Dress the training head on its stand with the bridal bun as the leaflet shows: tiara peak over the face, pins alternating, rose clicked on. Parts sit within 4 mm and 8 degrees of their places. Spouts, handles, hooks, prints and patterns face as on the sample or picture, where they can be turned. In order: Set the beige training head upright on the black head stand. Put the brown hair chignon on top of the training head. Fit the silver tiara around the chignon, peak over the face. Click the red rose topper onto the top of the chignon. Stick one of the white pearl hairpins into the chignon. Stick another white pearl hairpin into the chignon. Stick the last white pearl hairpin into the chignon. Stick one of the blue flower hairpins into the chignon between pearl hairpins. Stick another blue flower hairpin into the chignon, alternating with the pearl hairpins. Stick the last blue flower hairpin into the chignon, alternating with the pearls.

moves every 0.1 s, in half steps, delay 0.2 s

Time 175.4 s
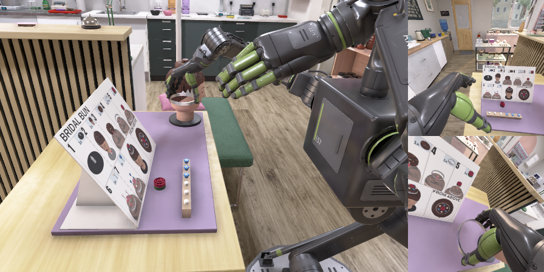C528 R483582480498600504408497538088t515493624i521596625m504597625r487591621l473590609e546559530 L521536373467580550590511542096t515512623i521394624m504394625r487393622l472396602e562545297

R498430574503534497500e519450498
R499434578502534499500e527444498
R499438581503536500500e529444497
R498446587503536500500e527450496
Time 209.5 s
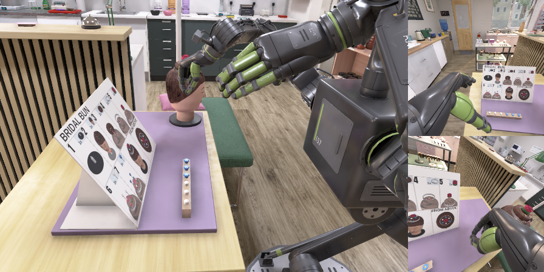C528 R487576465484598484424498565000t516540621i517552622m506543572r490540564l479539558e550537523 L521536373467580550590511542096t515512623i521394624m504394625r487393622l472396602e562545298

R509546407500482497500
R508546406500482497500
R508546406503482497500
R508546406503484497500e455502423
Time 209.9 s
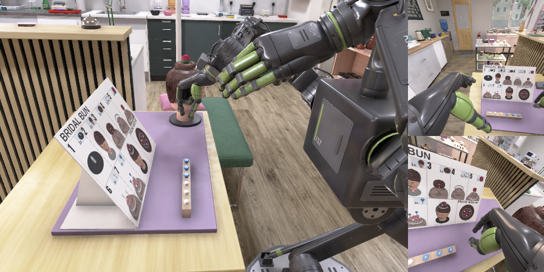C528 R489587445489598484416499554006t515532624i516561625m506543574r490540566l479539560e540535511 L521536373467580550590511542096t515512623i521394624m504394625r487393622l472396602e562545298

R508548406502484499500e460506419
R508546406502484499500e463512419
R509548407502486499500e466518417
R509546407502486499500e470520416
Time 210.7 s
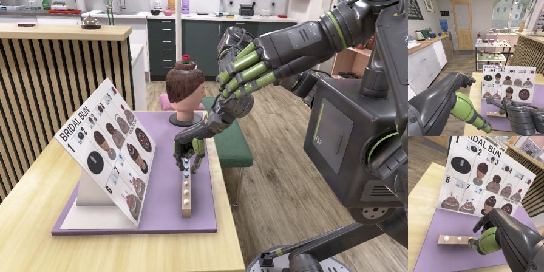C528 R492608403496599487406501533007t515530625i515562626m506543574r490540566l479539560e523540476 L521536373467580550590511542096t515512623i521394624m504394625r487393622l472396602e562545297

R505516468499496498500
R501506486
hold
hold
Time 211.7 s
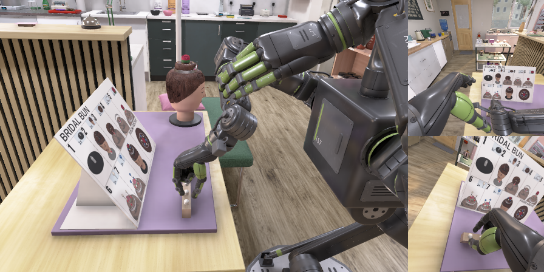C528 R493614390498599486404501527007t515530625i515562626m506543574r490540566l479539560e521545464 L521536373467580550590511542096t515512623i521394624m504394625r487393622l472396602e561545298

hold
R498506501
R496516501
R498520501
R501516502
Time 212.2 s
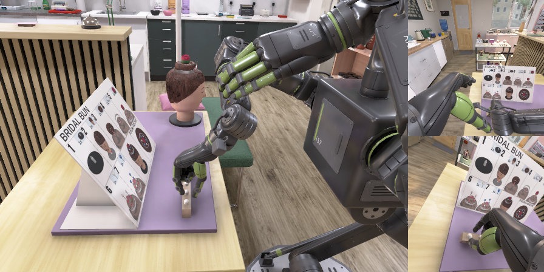C528 R493615391498599486404501527007t515530625i515562626m506543574r490540566l479539560e521545464 L521536373467580550590511542096t515512623i521394624m504394625r487393622l472396602e561545298

R501514502
R501512502
R503508503
hold
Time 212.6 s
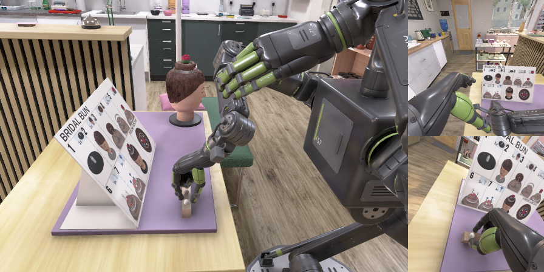C528 R493619391498599486404501527007t515530625i515562626m506543574r490540566l479539560e520547464 L521536373467580550590510542096t515512623i521394624m504394625r487393622l472396602e561545298

R501498502
hold
Rt500506500i501495500
hold
Rt500506500i501494500
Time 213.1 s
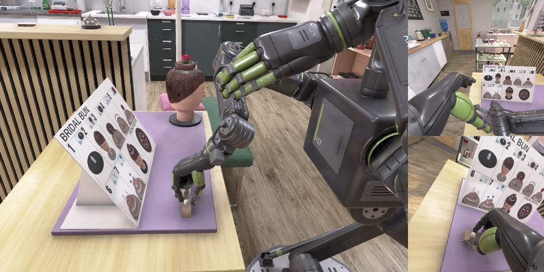C528 R493620391498599486404501527007t515530625i515562626m506543574r490540566l479539560e520548463 L521536373467580550590511542096t515512623i521394624m504394625r487393622l472396602e561545298

Rt500502499i500498499
Rt500505498i500494498m500500499r500500499l500500499
Rt501510496i501490496m500500497r500500497l500500498
Rt501512496i502488496l501500497
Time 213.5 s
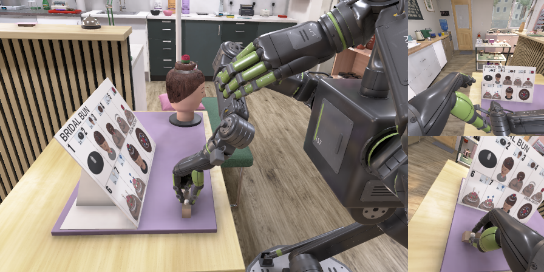C528 R493620391498599486404501527002t515534625i516559626m506543574r490540566l479539560e520548463 L521536373467580550590511542096t515512623i521394624m504394625r487393622l472396602e561545298

Rm500500497r500500497
Rm500500497r500500497l501501497
Rm500500497r500500497
R501494502m500500497r500500497l500500498
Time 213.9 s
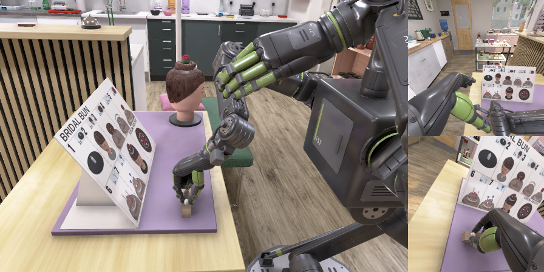C528 R493620391498599486404501527000t515535624i516558625m506544571r490540563l479539557e520548463 L521536373467580550590511542096t515512623i521394624m504394625r487393622l472396602e561545298

R501484502m500500497r500500497l500500498
R503472503
R503464503m500500497r500501497l500501498
R502460506e509474505
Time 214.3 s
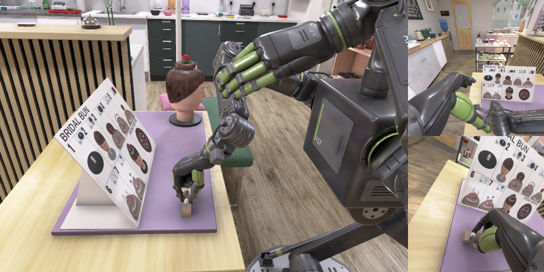C528 R493619391498599486404501527000t515535624i516558625m506544568r490540560l479539554e520548464 L521536373467580550590510542096t515512623i521394624m504394625r487393622l472396602e561545298

R498458520m500500497l500501498
R498458538
R495458561500502500500m500501498r499501499l500501499
R494456578
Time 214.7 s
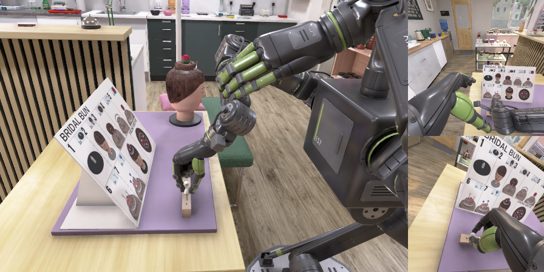C528 R493611392497599487404501527000t515535624i516558625m506544565r490541557l479541552e522543466 L521536373467580550590511542096t515512623i521394624m504394625r487393622l472396602e561545298

R491454590500504500500e523476585
R492454597r500502499e529478590
R493454602500502500500e533486594
R493456602500504500500e537492593
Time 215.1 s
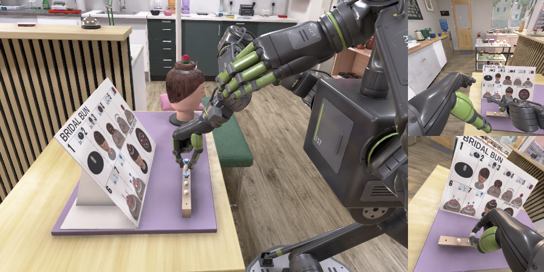C528 R491602408497599486404501529001t515535624i516558625m506545563r490542556l478541551e525538482 L521536373467580550590510542096t515512623i521394624m504394625r487393622l472396602e561545298

R491456603e542498590
R490458601503502500500e547502586
R490456601503504500500e549504579
R493458602e551510575
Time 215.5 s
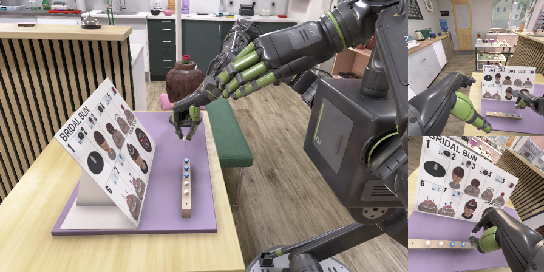C528 R489593430497599486405501531001t515535624i516558625m506545563r490543556l478542551e534536503 L521536373467580550590511542096t515512623i521394624m504394625r487393622l472396602e562545297

R491456603500502500500e554514572
R491458600500502500500
R491458600500504500500
R491458603500504500500
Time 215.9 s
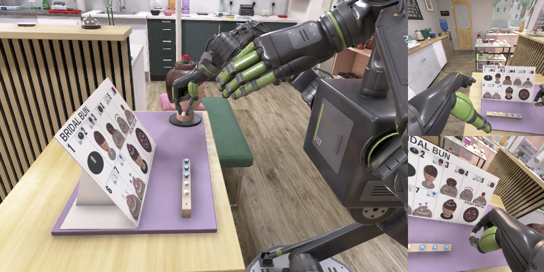C528 R486584452496599487406501533001t515535624i516558625m506545563r490543556l478542551e545538520 L521536373467580550590511542096t515512623i521394624m504394625r487393622l472396602e562545297

R491458603
R491460600502502499500e545516536
R491460600503504500500
R491460600501504502500
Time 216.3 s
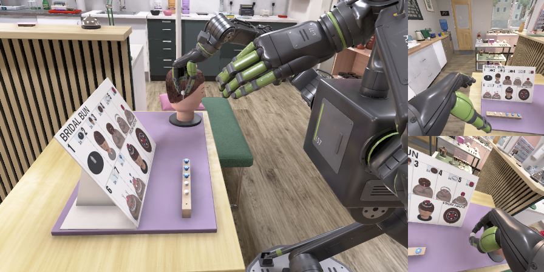C528 R484575474496599486406501535001t515535624i516558625m506545563r490543556l478542551e555544531 L521536373467580550590511542096t515512623i521394624m504394625r487393622l472396602e562545297

R491460600500504500500
R491462603
R493464602500502500500e521508514
R493464599e518502509
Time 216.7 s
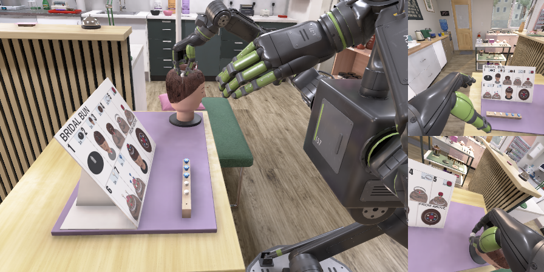C528 R482566496495599487407501537001t515535624i516558625m506545563r490543556l478542551e563547537 L521536373467580550590511542096t515512623i521394624m504394625r487393622l472396602e562545298

R492466592501502502500e512500505
R492472582
R495480561
R498488538502502499500
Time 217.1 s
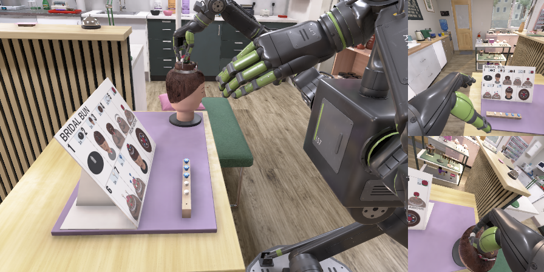C528 R480559518495599486408501538001t515535624i516558625m506545563r490543556l478542551e567549539 L521536373467580550590511542096t515512623i521394624m504394625r487393622l472396602e562545297

R498492517
hold
hold
hold
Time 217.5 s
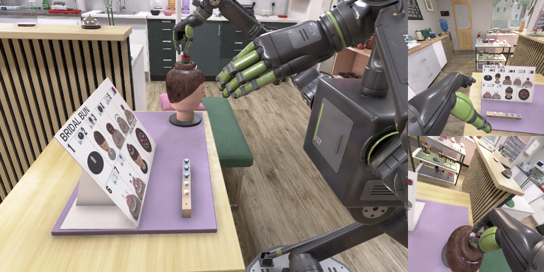C528 R479556528495599487408501539001t515535624i516558625m506545563r490543556l478542551e566548539 L521536373467580550590511542096t515512623i521394624m504394625r487393622l472396602e562545297

hold
hold
R501498494
hold
hold
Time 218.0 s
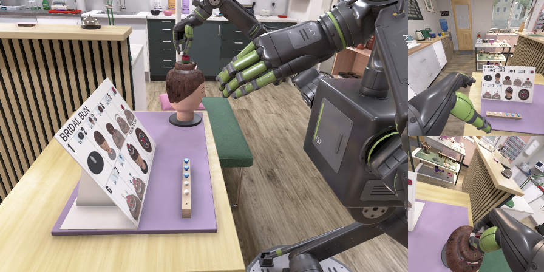C528 R479556527495599487408501539001t515535624i516558625m506545563r490543556l478542551e566548539 L521536373467580550590511542096t515512623i521394624m504394625r487393622l472396602e562545297

hold
R502500496498502501500
R503502495
R503504495500502503500
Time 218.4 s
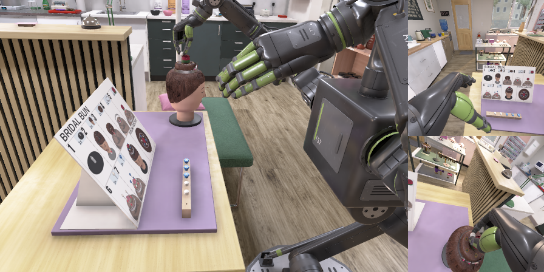C528 R479556527495599487408501539001t515535624i516558625m506545563r490543556l478542551e566548539 L521536373467580550590511542096t515512623i521394624m504394625r487393622l472396602e562545297

R502506496
R502508499
R502508499
R502508499
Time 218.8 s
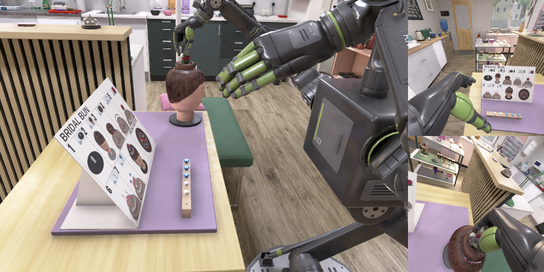C528 R479558526494599486409500541001t515535624i516558625m506545563r490543556l478542551e567550540 L521536373467580550590511542096t515512623i521394624m504394625r487393622l472396602e562545297

R502510499
R500510500
R499510498
R500510497
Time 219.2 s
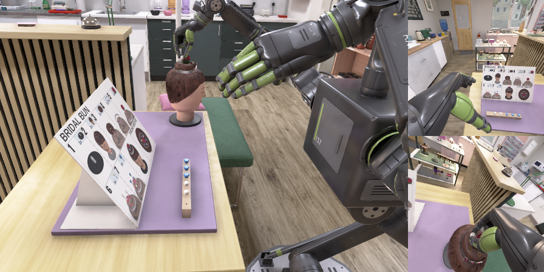C528 R479560526494599486409500541001t515535624i516558625m506545563r490543556l478542551e568551540 L521536373467580550590511542096t515512623i521394624m504394625r487393622l472396602e562545297

R502510499t502511497
R502510499
R502510499
R500508497
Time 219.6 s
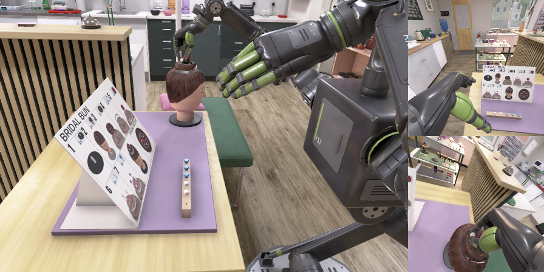C528 R479562526494599487409500541001t515535624i516558625m506545563r490543556l478542551e568552541 L521536373467580550590511542096t515512623i521394624m504394625r487393622l472396602e562545297

R500508497
R502506499
R500504500
hold
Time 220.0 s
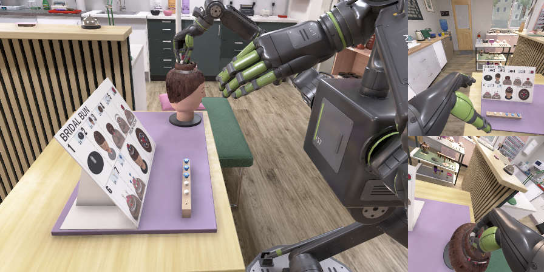C528 R479564526493599486409499541001t516535624i516558625m506545563r490543556l478542551e569553542 L521536373467580550590511542096t515512623i521394624m504394625r487393622l472396602e562545297

hold
R500498500500500500500
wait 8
Rt500505498i500494498
R502502499t500501500i500499500
R502504499502500499500t500498500i500502500
Rt500496500i500504500
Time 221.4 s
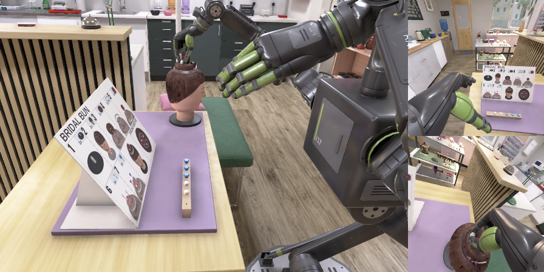C528 R479564526493599486409499541001t516535624i516558625m506545563r490543556l478542551e569553542 L521536373467580550590511542096t515512623i521394624m504394625r487393622l472396602e562545297

hold
hold
Rt500496500i500502500
Rt500496501
Rt500496501i500502500
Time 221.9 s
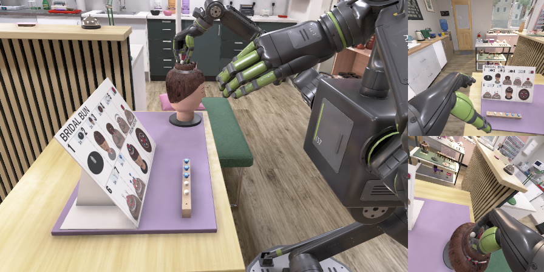C528 R479564526494599487409500541006t516532624i516561625m506545563r490543556l478542551e569553542 L521536373467580550590511542096t515512623i521394624m504394625r487393622l472396602e562545297

Ri500502500
R500500497t500496501
hold
R500492497t500496501i500499500
R502480499
R501472492500498500500t500499500m500499502r500499502l500499501
R502472477502494499500t499502499i499500500m500499505r500498504l500499503
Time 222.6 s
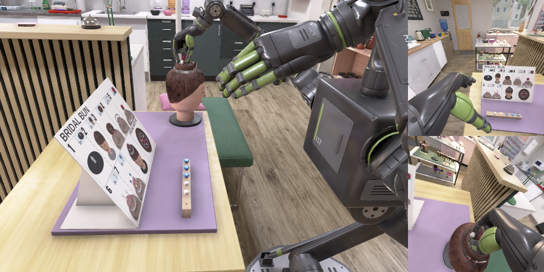C528 R479564526494599487409500541010t516529625i516563625m506545563r490543556l478542551e569553541 L521536373467580550590511542096t515512623i521394624m504394625r487393622l472396602e562545297

R503480459504488499500m500499504r500497505
R505494439504482499500t499502500m500500507r500499506l501498506
R508510421506478498500m500500504l500500503
R509520407507474499500m500501504r500500504l500500503
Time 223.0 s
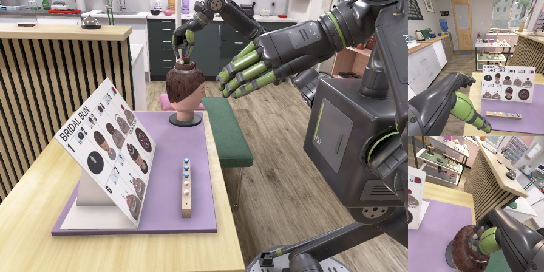C528 R479559521495599488406500535008t515530624i515563625m506544567r490541560l478540554e567550540 L521536373467580550590511542096t515512623i521394624m504394625r487393622l472396602e562545297

R510528399507472499500m500500502l500500502e489492493
R509534397507472499500m500500502r500500502l501499503e487490490
R510536399507474499500m500500502r500500502e480492488
R511540400507474499500m500500502e476494486
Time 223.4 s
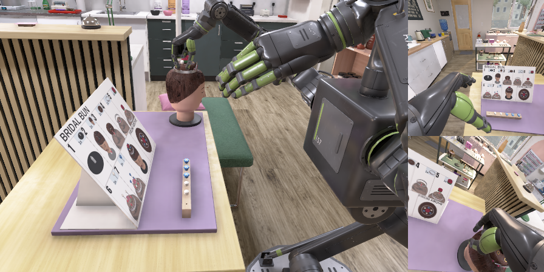C528 R481565501498600493401499516008t515531625i515563625m507544572r490540565l478540558e564550539 L521536373467580550590511542096t515512623i521394624m504394625r487393622l472396602e562545297

R510540402507474499500e473492483
R510542404506474501500e469490478
R510542404506476501500
R511544403506478501500
